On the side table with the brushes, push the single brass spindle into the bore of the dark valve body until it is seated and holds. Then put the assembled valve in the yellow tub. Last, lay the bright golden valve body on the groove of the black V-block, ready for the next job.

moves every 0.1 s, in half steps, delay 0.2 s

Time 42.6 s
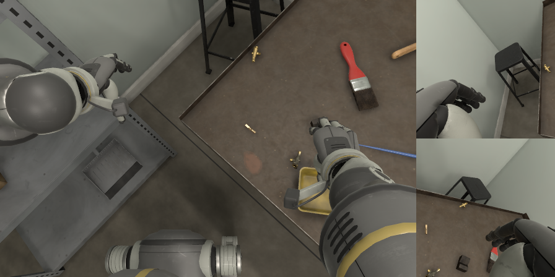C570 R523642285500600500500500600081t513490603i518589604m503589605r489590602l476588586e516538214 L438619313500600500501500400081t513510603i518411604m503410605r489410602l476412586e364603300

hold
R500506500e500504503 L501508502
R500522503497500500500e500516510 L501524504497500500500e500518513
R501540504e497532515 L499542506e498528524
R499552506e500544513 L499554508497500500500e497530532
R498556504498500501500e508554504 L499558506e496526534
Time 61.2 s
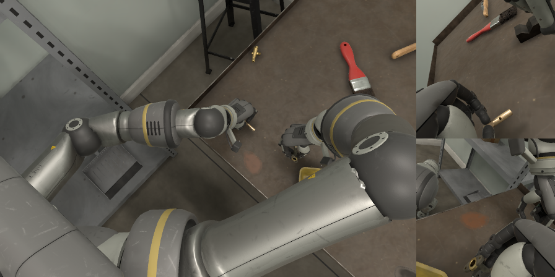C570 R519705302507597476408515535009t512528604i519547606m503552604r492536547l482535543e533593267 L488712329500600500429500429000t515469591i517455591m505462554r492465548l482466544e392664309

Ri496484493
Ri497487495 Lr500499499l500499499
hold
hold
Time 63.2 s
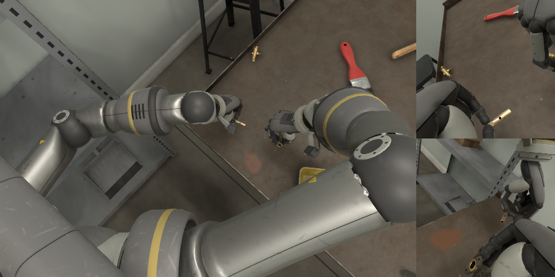C570 R509700311496598482412505547009t511528604i519547606m504553605r492536547l482535543e533593265 L480701327502597476451480415000t515469590i516455591m505462553r492464547l481465543e388658313

R484500515506514511500 L489496499480478500500e495480509
R483498513509514511500 L487494500480476500500
R483500513509514511500 L486496498480476503500
R483500513506514511500 L486498498480478503500e494492502
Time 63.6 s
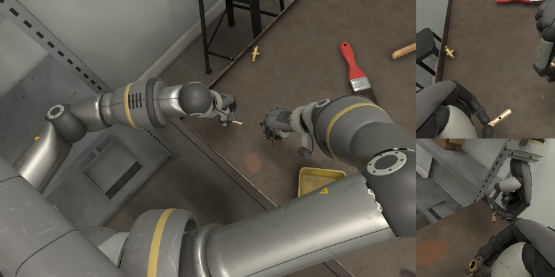C570 R506700314486598487417496556009t510528604i519547606m504553605r492536547l482535543e536597262 L478700326506592462466466412000t515469590i516455591m505462553r492464547l481465543e387654315

R483500513506514511500 L487496500480478500500e492482506
R483500513507514510500 L487494500480478500500
R484500512507514510500t505513495i498487494m501494497 L488496497478478501500
R484500515506514511500 L488498497480478503500e491494505
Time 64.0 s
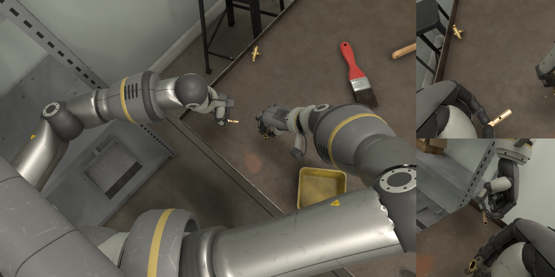C570 R502699317478597493423488563009t510528604i519547606m504553605r492536547l482535543e540602257 L475699326512587451480454413000t515469590i516455591m505462553r492464547l481465543e385652316

R483500513506514511500i497484492 L486498498480478503500e489482509
R483500513507514510500 L486496498478478501500
R483500513507514510500i497487494m501496498 L488496497480476500500
R483500513506514511500 L488498497481476502500
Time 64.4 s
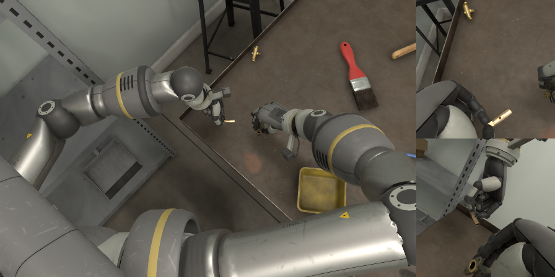C570 R497699321470595501433478571009t511527604i520545606m505552604r492536547l482535543e542608254 L472698325521577440497439421000t515469590i516455591m505462553r492464547l481465543e384650316

R483500513506514511500 L487496500480478503500e488494504
R484500512507514510500i497485493 L486496498478478501500e485484507
R484500512507514510500 L486496498480478500500
R483500513507514512500t505514496i497487495m500495498 L486498495480478500500
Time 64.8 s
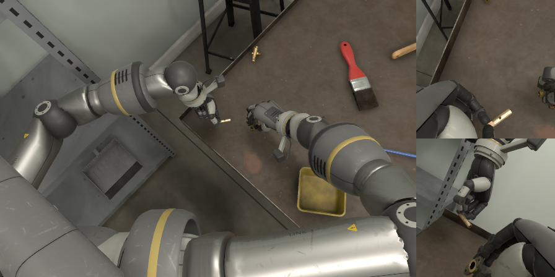C570 R493699324463592509443470576009t511527604i520545605m505552604r492536547l482535543e545615249 L470697324531568434511428432000t515469590i516455591m505462553r492464547l481465543e381651317

R483500513507514512500 L488498497478478501500
R483500513507514510500t507514496m502493497 L486498498480478503500
R483498513507514510500i498485493 L486496498480476503500
R483500513506514511500 L486496495478476501500
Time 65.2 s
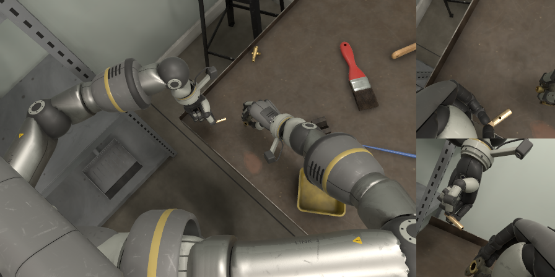C570 R490699327457588518454461580010t510527604i519545606m504553605r492536547l482535543e546624245 L468696323543557430522418446000t515469590i516455591m505462553r492464547l481465543e377652317

R483500513506512511500t507515495i499488494 L486496495480478500500
R483500513507512510500 L485498497480478500500
R481500512507514510500t510520494i501491496m501490495 L486496495478478501500
R481502512506514511500i497488495m500495498 L486496495480478503500e479506499
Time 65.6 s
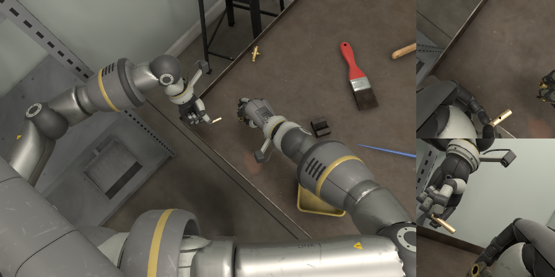C570 R486699330453584527465454582012t508524604i516542604m504555606r492536547l482535543e547631243 L465695323554547431531412464000t515469590i516455591m505462553r492464547l481465543e373655317

R484502512506514511500t506517495i495487494m500497499 L488496497481478502500
R484500512506512508500 L489498496483480501500
R487500510505512506500i492485492 L493500498483482501500
R489500509505510506500 L498500501486486501500
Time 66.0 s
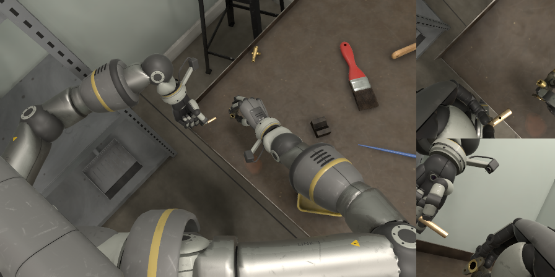C570 R481699333449579535477448583008t512527604i524544605m505550603r492536547l482535543e547636244 L462693322565538435537408483000t515469590i516455591m505462553r492464547l481465543e368657316

R490502507505508506500 L504502505493490500500
R490500507504508505500t507516494m500499499 L506502505497496500500
R494500505502506503500 L508504507
R495500504502504503500 L508504507
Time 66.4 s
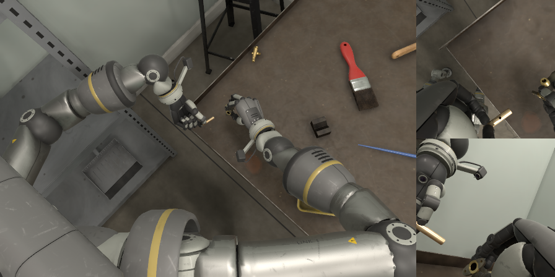C570 R479699335448575542486444582008t511526604i522544605m505549603r492536547l482535543e546640245 L462693322572532439538408497000t515469590i516455591m505462553r492464547l481465543e367659316

hold
L503502500
hold
Rt508517494m500500501 L500500500
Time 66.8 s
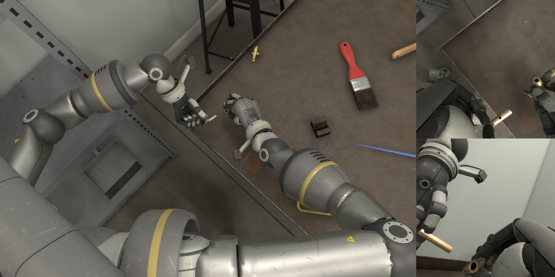C570 R478699336448573545490443582008t512526604i522544605m505549603r492536547l482535543e546642245 L463694324572532439538408497000t515469590i516455591m505462553r492464547l481465543e368659315

hold
hold
hold
hold
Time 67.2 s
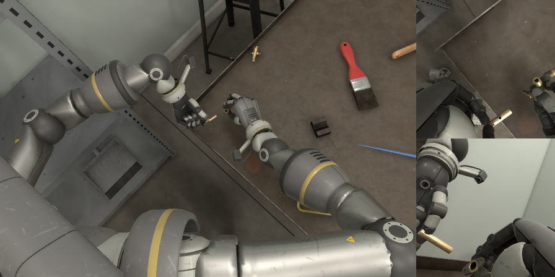C570 R478699336448573545490443582008t513526604i522544605m505550604r492536547l482535543e546642245 L463694324572532439538408497000t515469590i516455591m505462553r492464547l481465543e369659315

hold
hold
hold
Lt500487493i502512493
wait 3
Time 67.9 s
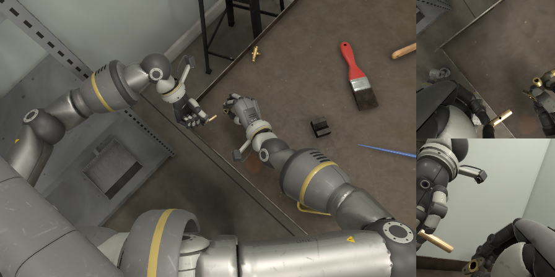C570 R478699336448573545490443582008t513526604i522544605m505550604r492536547l482535543e546642245 L463694324572532439538408497000t515469591i516455592m505462553r492464547l481465543e369659315

hold
L503500500498496501500
L504500499496494501500
L504500499491492502500
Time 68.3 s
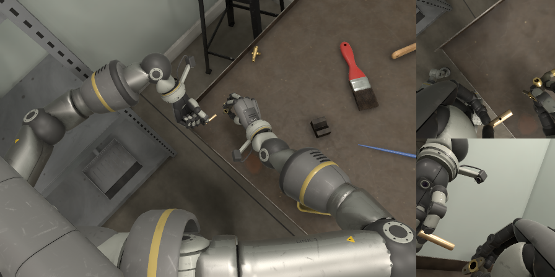C570 R478699336448573545490443582008t513526604i522544605m505550604r492536547l482535543e546642245 L463694324572532439538408497000t515469591i517455592m505462553r492464547l481465543e369659315

L506500501490492503500
L507498500490490503500
L509498498491488502500
L509500498490488503500
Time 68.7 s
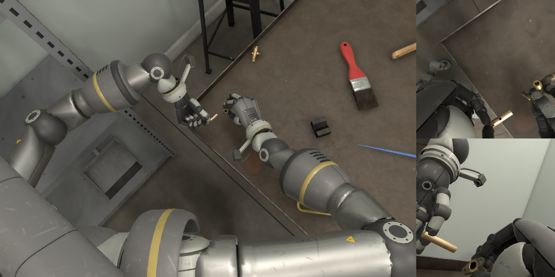C570 R478699336448573545490443582008t513526604i522544605m505550604r492536547l482535543e546642245 L465694324576529441540408505000t515469591i517455592m505462553r492464547l481465543e369660315

L509500498490490503500
L509498498490490503500
L509498498490488503500
L509498498490488503500
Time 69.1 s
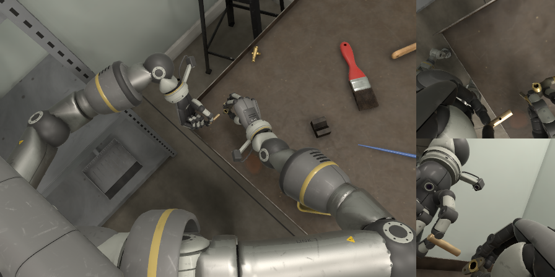C570 R478699336448573545490443582008t513526604i522544605m505550604r492536547l482535543e546642245 L467694324580527446541410516000t515469591i517455592m505462553r492464547l481465543e370661315

L509500498490488503500
L507500500490488503500
L507502502491490502500t502487492
L506502505493494500500
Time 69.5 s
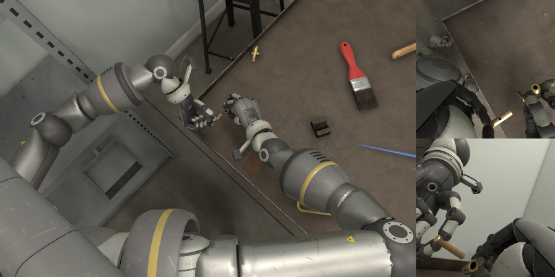C570 R478699336448573545490443582008t513526604i522544605m505550604r492536547l482535543e546642245 L469693323584524451541413526000t515469591i517455592m505462553r492464547l481465543e371662314

L506504505
L508504507500498500500
L506506508
L505504506500500500500
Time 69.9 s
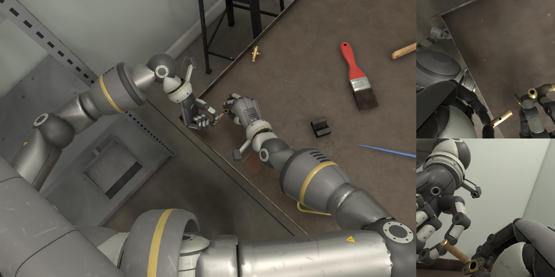C570 R478699336448573545490443582008t513526604i522544605m505550604r492536547l482535543e546642245 L470694325586523454540414532000t515469591i517455592m505462553r492464547l481465543e373663314

L502502506
hold
L501500502
Rt508517494i494484492m500501500
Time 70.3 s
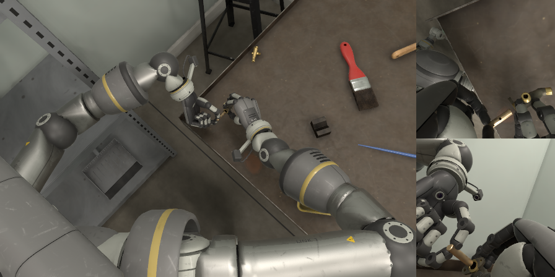C570 R478699336448573545490443582008t513526604i522544605m505550604r492536547l482535543e546642245 L471695326586523454540414532000t515469591i517455592m505462553r492464547l481465543e374663314

hold
hold
L498502501500502500500
L498504501500504497500
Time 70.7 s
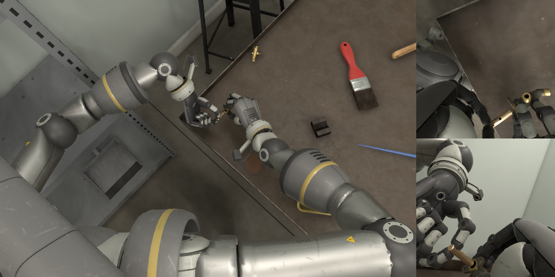C570 R478699336448573545490443582009t514526604i521545606m505550604r492536547l482535543e546642245 L471695326586523454540414532000t515469591i517455592m505462553r492464547l481465543e375663314

L501502502
Rt504517494
L501500502
hold
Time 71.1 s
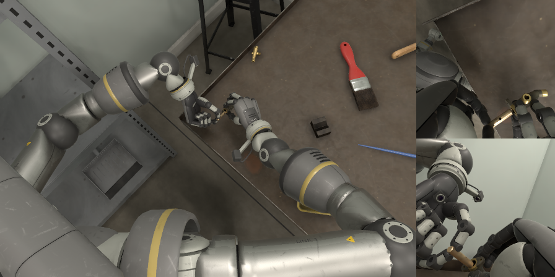C570 R478699336448573545490443582010t516526604i520545606m505551604r492536547l482535543e546642245 L471695326585522452539413531000t515469591i517455592m505462553r492464547l481465543e375663313

L501502502
Rt503517494i496484492
L501502502e501490504
L502502503
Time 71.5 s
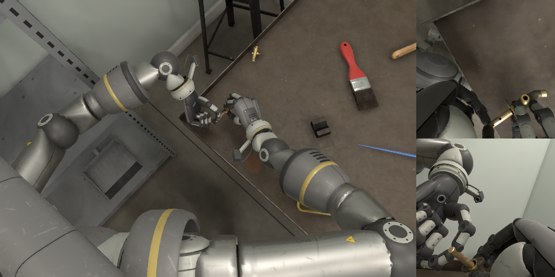C570 R478699336448573545490443582010t515526604i520545606m505551604r492536547l482535543e546642245 L472696327585522452539413531000t515469591i517455592m505462553r492464547l481465543e376663313

Ri497486494 Le502486506
L502502503
Rt504517495i498484493m501498500 L501502504e502488506
Rt504519494i500483492m500497500 L502502503
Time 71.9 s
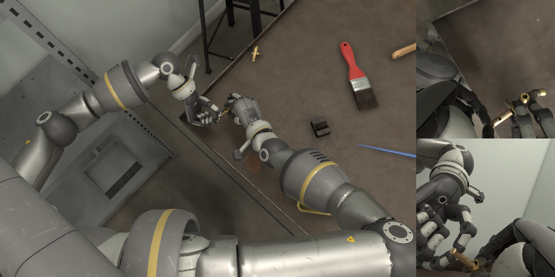C570 R478699336448573545490443582010t513526604i517546606m505552604r492536547l482535543e546643245 L472696327585522452539413531000t515469591i517455592m505462553r492464547l481465543e376661314

Rt504521492i499481491m500496499 L501502504e504488505
Rt506522491i493479489m500495498 L502502503
Ri492480489 L501502504
Rt509521491i494481490
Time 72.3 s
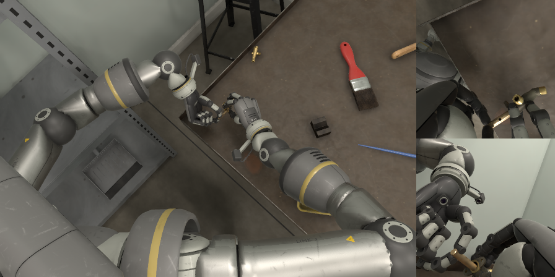C570 R478699336448573545490443581007t510528604i522545606m506551604r492536547l482535543e546643246 L472696328585522452539413531000t514469591i517455592m505462553r492464547l481465543e376659315

Ri495482491
hold
hold
L497500500
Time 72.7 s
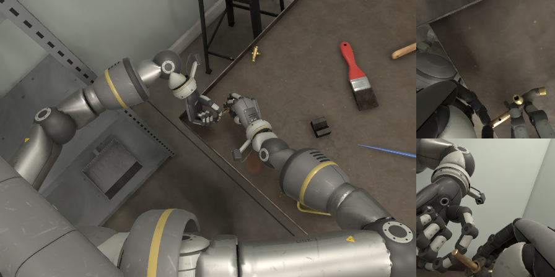C570 R478699336448573545490443581007t510529603i520545606m506551604r492536547l482535543e546643246 L472696328585522452539413531000t514469591i517455592m505462553r492464547l481465543e376658315

Rt511521491i496482491m500494497 L496498498t504487492
L498496497
L498496497
Rm500497499 L496498495
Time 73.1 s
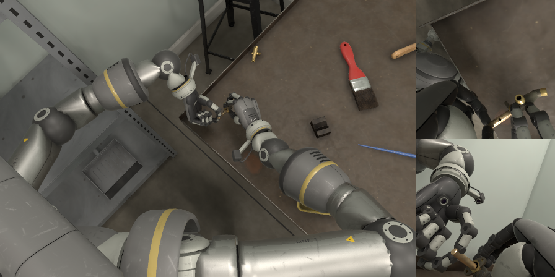C570 R478699336448573545490443582008t510529604i520546606m505552604r492536547l482535543e546643245 L472696328585522453539413531000t514469591i517455592m505462553r492464547l481465543e376658315

Rt506522491i496479490m500500501 L498498497e495494504
Rt504514495i497481491m500505503
Rt503514495i496480490 L500498500
Ri495479490
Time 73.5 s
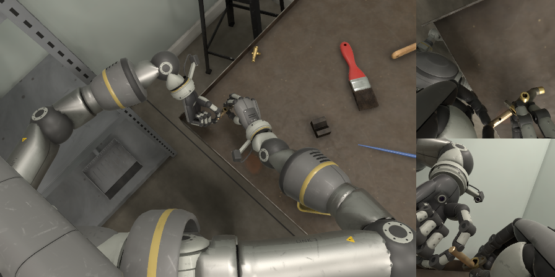C570 R478699336448573545490443582007t515528604i520548606m505548603r492536547l482535543e546642245 L471695327585522453539413531000t515469591i517455592m505462553r492464547l481465543e375658316

Rt503515495i495481491m500501500
Rt503508498i496487495m500498498
L500500500498502501500
Ri496488495 L498498501496502501500
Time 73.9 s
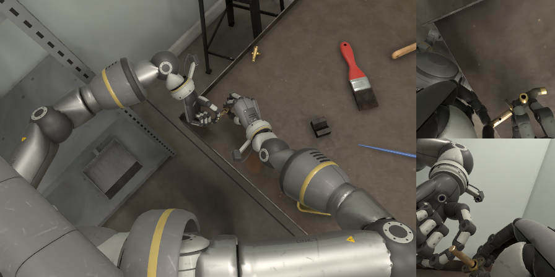C570 R478699336448573545490443582010t514526604i521545606m505552605r492536547l482535543e546642245 L471695327585522452539413531000t515469591i517455592m505462553r492464547l481465543e374658316

Rt503511497i498489495 L500498503494502502500
L500498503492502503500
L501496502492502503500
L500498503494504502500
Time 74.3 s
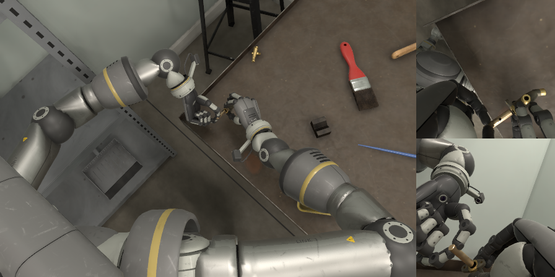C570 R478699336448573545490443582011t515524605i519545606m505550603r492536547l482535543e546642245 L471695327584521451541415533000t515469591i517455592m505462553r492464547l481465543e376658316

Rt501511497i497490496 L500498503494504502500
L501498502492502503500
L501498502494502502500
L498498501497502502500
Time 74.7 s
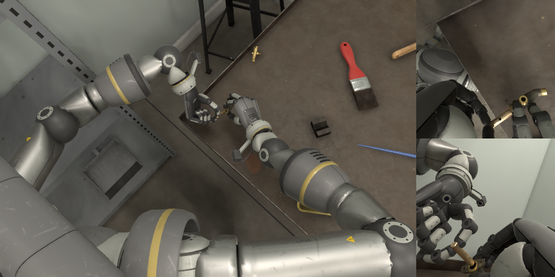C570 R478699336448573545490443582010t514525605i520545606m505550603r492536547l482535543e546642245 L471694328583520447543418537000t515469591i517455592m505462553r492464547l481465543e379657315

hold
L500500500498500501500
hold
hold
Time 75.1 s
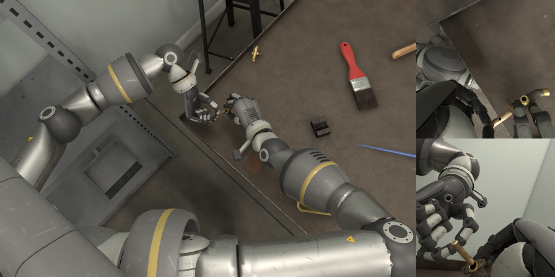C570 R478699336448573545490443582010t513525605i520545606m505550603r492536547l482535543e546642245 L471694328582520446545419538000t515469591i517455592m505462553r492464547l481465543e381657315

hold
hold
hold
Lt504486491
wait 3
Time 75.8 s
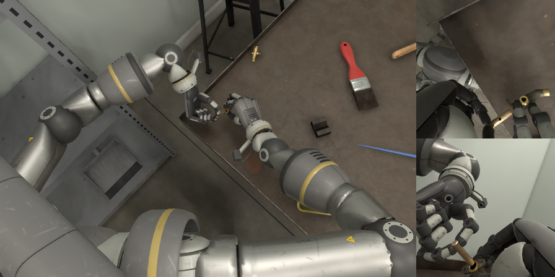C570 R478699336448573545490443582010t513525605i520545606m505550603r492536547l482535543e546642245 L471694328582520446545420539000t515469591i517455592m505462553r492464547l481465543e381657315

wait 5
Rt501511497i498491496
hold
hold
hold
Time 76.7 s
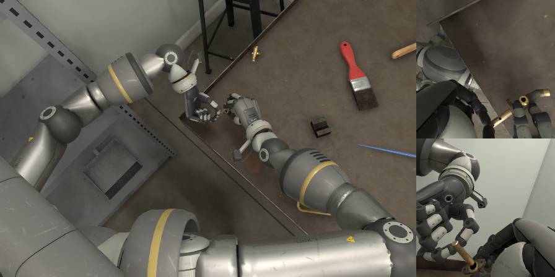C570 R478699336448573545490443582010t512525605i521545606m505550603r492536547l482535543e546642245 L471694328582520446545420539000t515469591i517455592m505462553r492464547l481465543e381657315

L502500499502498499500
L502502499506498498500
Rt504510497 L502502499507496500500
L503504498507496500500
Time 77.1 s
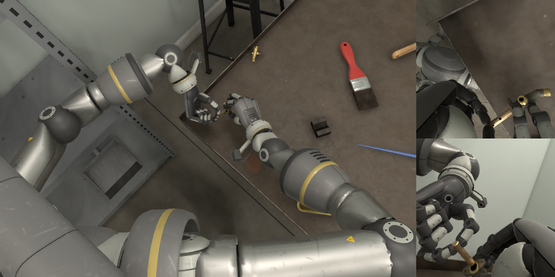C570 R478699336448573545490443582009t511525604i521544605m505550603r492536547l482535543e546642245 L471694328582520447544419538000t515469591i517455592m505462553r492464547l481465543e381657315

L502504496506496498500
Rt505513496i496489495m499498499 L502502496506496498500
Rt504510497i496490496m499500500
Rt504511497m500499500
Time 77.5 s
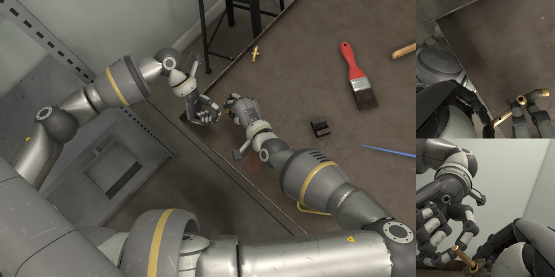C570 R478699336448573545490443582009t512526604i521545605m505550603r492536547l482535543e546642245 L472695327584522451542417535000t515469591i517455592m505462553r492464547l481465543e378657315

Rt504514496i497488495m500498500
Rt504517495i497486494m500497499
L500500500
Rt504518494i497484493m500497499 L501500502
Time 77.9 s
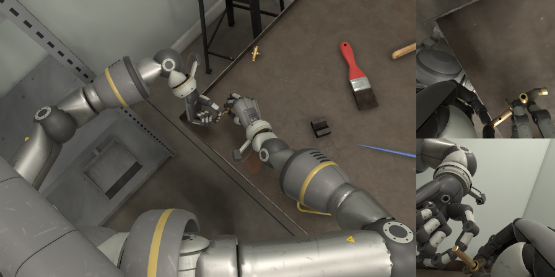C570 R478699336448573545490443582009t513526604i520546606m505549603r492536547l482535543e546642245 L472695327584522451542416534000t515469591i517455592m505462553r492464547l481465543e377657316

Ri498483493 L500502503
L501502504
L502502503
Rt504517494m500496498 L502502503
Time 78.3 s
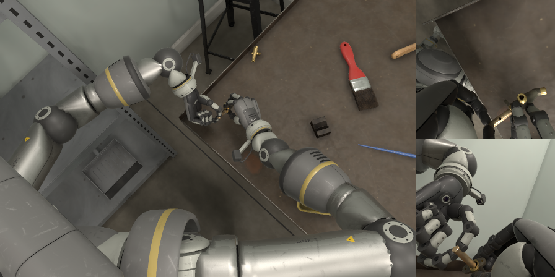C570 R478699336448573545490443582007t512527604i521545606m505547603r492536547l482535543e546642245 L472695327584522451542416535000t515469591i517455592m505462553r492464547l481465543e377657315

hold
hold
L502500499502492503500
Rt506516495 L503500498503486508500
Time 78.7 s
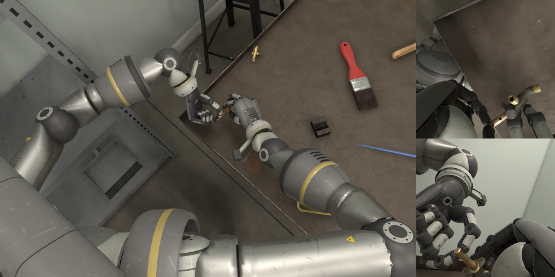C570 R478699336448573545490443582006t511527604i524544606m505547602r492536547l482535543e546642246 L472696328584522451542416534000t515469591i517455592m505462553r492464547l481465543e378657315

L503498498505486509500
Rt507516495i492485493 L502500499503486508500
L503500500502490506500
Rt508517494i492484492 L501502502501494504500
